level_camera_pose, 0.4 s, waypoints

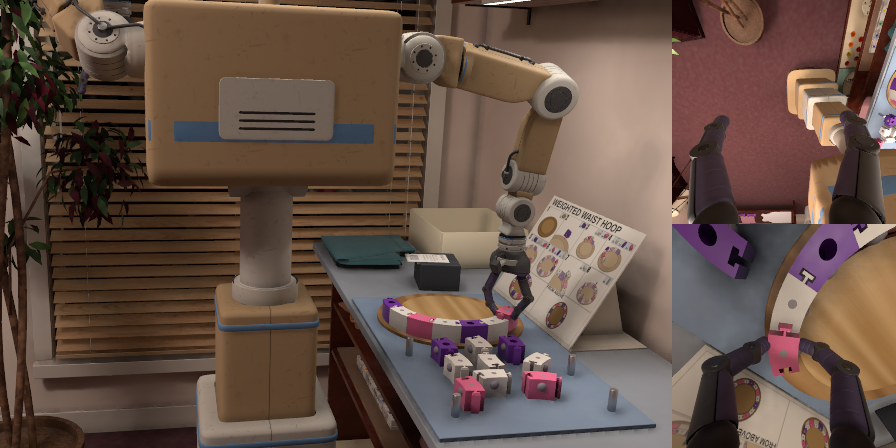R 402 561 1546, 0 100 1, -77 0 64, 28, tips 0 -23 144, 0 22 145. L -455 101 1563, 0 100 0, 98 0 21, 126, tips 0 75 146, 0 -74 147. Base. Camera 1390, 1 23 97, 100 -4 0
R600640636500600501423500564028t500500500i500500500 L386525641500600500598500521126t500500500i500500500 B500500500

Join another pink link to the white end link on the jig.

R600643636500600501423500564013t500531485i500456474
